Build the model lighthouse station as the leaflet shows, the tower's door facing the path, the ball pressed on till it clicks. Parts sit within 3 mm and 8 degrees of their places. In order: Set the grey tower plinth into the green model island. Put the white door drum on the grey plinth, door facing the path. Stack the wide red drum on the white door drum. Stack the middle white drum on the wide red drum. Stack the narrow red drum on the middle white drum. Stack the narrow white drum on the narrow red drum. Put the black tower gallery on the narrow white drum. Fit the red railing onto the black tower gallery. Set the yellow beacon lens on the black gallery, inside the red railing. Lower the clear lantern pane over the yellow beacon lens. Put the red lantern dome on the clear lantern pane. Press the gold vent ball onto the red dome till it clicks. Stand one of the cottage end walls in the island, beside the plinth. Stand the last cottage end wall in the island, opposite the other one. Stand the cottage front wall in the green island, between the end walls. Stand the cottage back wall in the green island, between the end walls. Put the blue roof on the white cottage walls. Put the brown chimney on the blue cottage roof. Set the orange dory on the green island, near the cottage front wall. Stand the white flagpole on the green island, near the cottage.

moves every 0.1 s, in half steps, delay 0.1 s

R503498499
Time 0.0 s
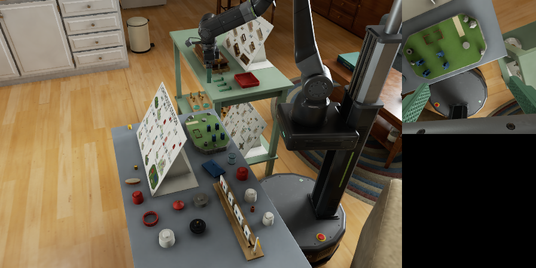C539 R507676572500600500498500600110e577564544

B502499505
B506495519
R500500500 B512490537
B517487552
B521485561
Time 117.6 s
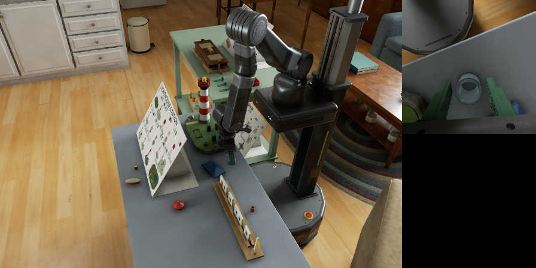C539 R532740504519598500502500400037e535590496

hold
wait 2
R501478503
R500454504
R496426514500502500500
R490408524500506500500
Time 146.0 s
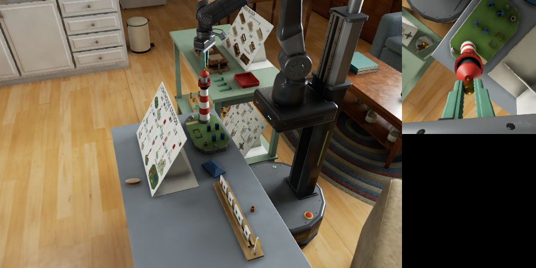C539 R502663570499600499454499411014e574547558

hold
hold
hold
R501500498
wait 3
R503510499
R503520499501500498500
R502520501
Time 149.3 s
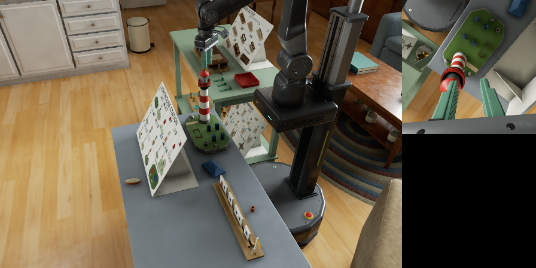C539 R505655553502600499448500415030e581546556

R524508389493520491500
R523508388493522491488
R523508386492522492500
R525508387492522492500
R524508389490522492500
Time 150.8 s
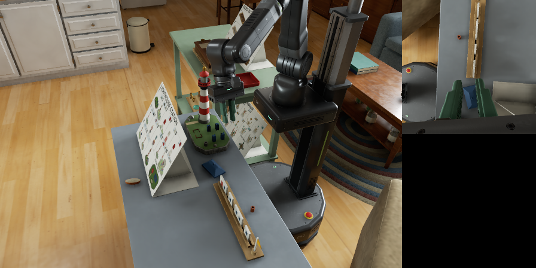C539 R523661463513595472409500458018e574551531

R519514402491518496500
R513520427492514499500
R508522456494510500500
R503514482
R500504496498502499500
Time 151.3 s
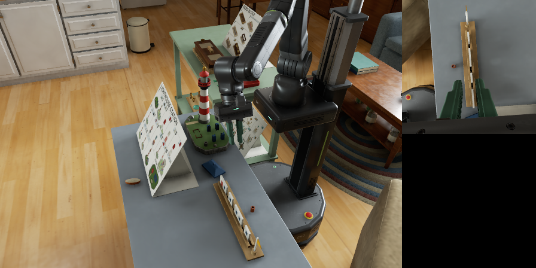C539 R527666443511593465405500470018e572555519

hold
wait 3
R502498505
R501498507
hold
hold
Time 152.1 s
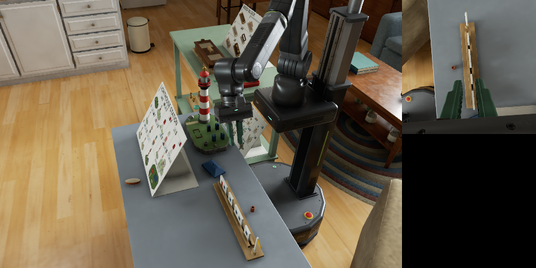C539 R527666443511593465405500470018e572556519

hold
R501500503
R501506503e500510500
R501518503e500520500
R501528503e502530501
R501536503e500538500
R501544503e499544497
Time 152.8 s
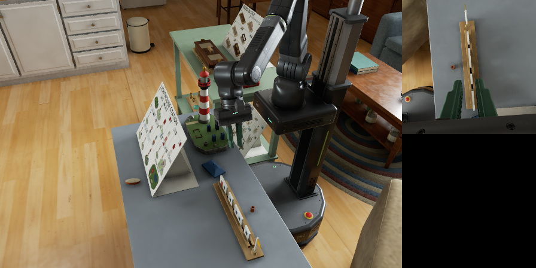C539 R527670443511593465405500470018e572559519

R501552503e496546494
R501548503e497544497
R499542502e500542500
R499538502e502542501
R501540503e500542500
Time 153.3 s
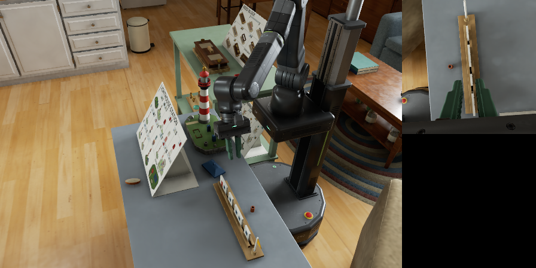C539 R527682443511593465405500470018e571571518

R501540503e500542500
R501538503e502542501
R501540503e500542500
R501540503e500540500
R501540503e500540500
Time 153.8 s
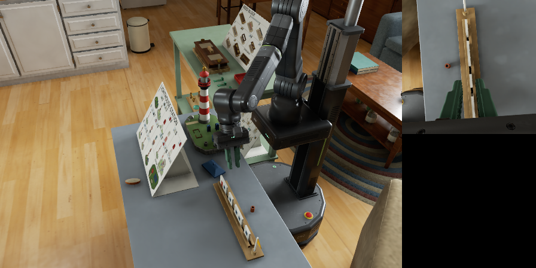C539 R527694443511593465405500470018e571582518

R501538503e500540500
R501536503e502540501
R501538503e502540501
R502540501e500542500
R500542500e500542500
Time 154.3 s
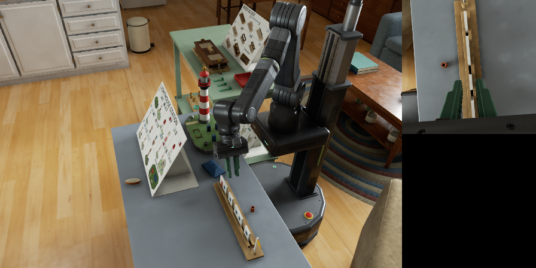C539 R527705443511593465405500470018e571593518

R499538502e500542500
R501538503e501540503
R501540503e500542500
R501542503e500542500
R499538502e501540503
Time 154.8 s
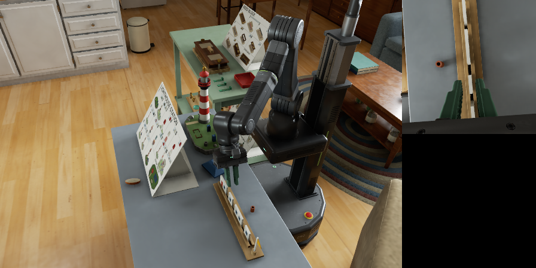C539 R527716443511593465405500470018e571605518

R501530503e502538505
R501520503e504530506
R501510503e503518503
hold
hold
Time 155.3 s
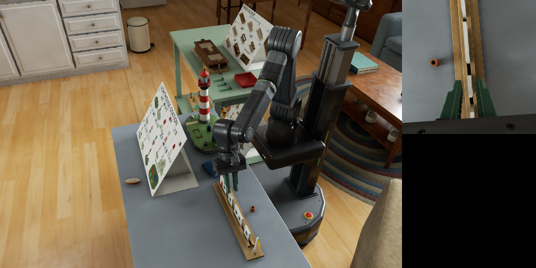C539 R527723443511593465405500470018e572613519

hold
hold
R501522503
R498542504
R498550504
R499544502
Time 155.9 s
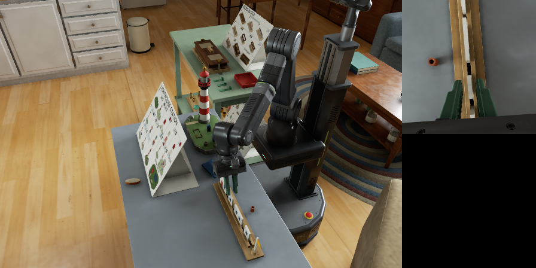C539 R527728444511593465405500470018e570615517

R501526503
hold
hold
hold
R501500503500498500482
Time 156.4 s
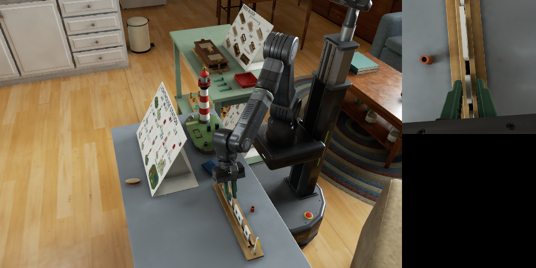C539 R526734444511593465405500470018e568616514

hold
hold
hold
hold
hold
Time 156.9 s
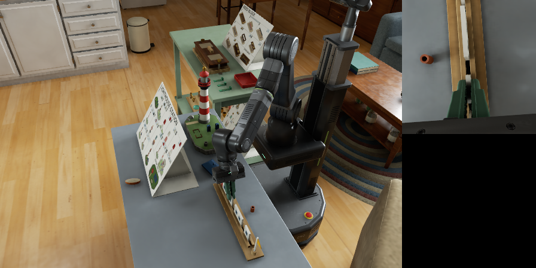C539 R526734444512593465405500469005e568617514

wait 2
R500484500
R500468500499502502500
R501452503499510502500
R501440503500518500500
R503426503500524500500
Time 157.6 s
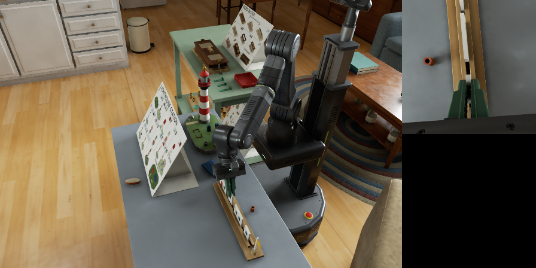C539 R526728444510593464404500472005e571615517

R505420504500528500500
R506436516500526500500
R505458530500522500500
R499476560498526499500
R493484586498532499500
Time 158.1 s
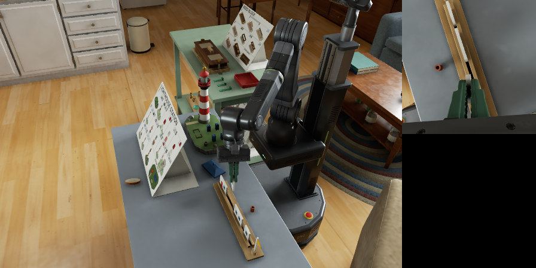C539 R527712447502593463400500495005e579609528

R489492599500536500500
R487498605502536501500
R486500607502538501500
R484502606500538500500
R484504606500538500500
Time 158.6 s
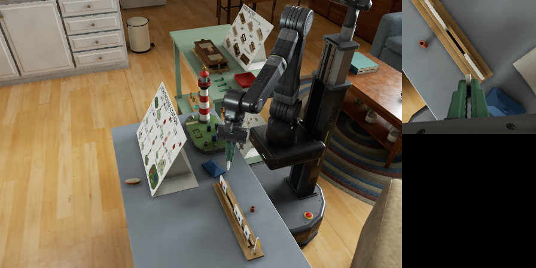C539 R524710472490593464404500527005e587604546

R484504606502538501500
R484504606502538501500
R484504606502538501500
R483504608502538501500
R482506607500538500500
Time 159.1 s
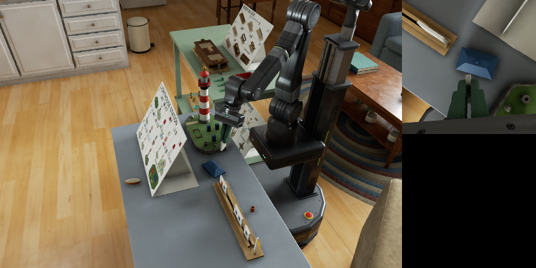C539 R520711500478593469419500559005e597602559

R482506607500538500500
R482506607502538501500
R482504607502538501500
R482508605502538501500
R481514603502538501500
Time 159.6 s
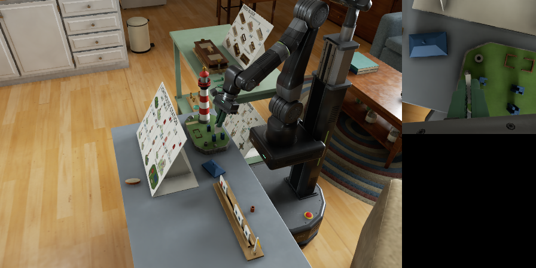C539 R516712529469592478444501583005e605603564

R481518594502536501500
R487524568503526499500
R492528540503516499500
R495520517502508501500
hold
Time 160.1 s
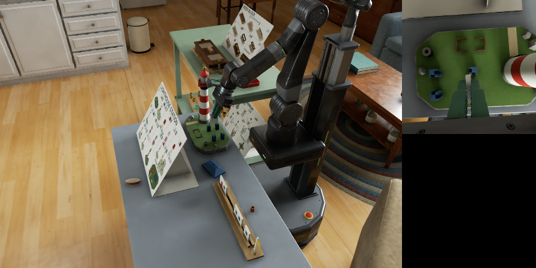C539 R512718550465593488468500595005e603603561

hold
hold
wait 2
R499500497
hold
hold
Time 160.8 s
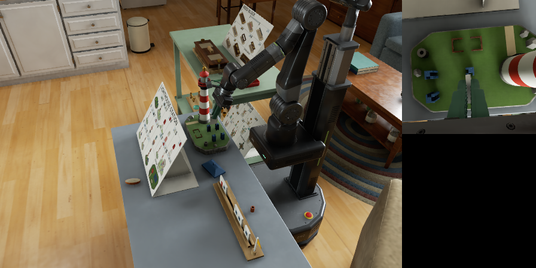C539 R512719550464593489469500595005e602603561

hold
R497500501
R495502502501500498500
R494504504
R497508503
R500510500
R500512500
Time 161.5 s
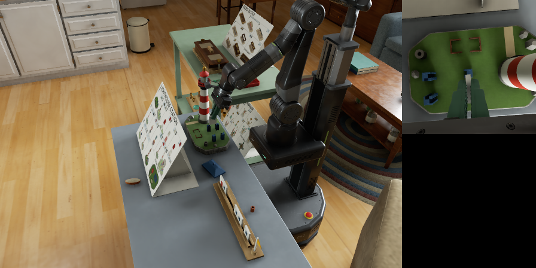C539 R511720551465593489469500595005e600603560

R502512501
R500512500
R500512500
R500512500
R500510500
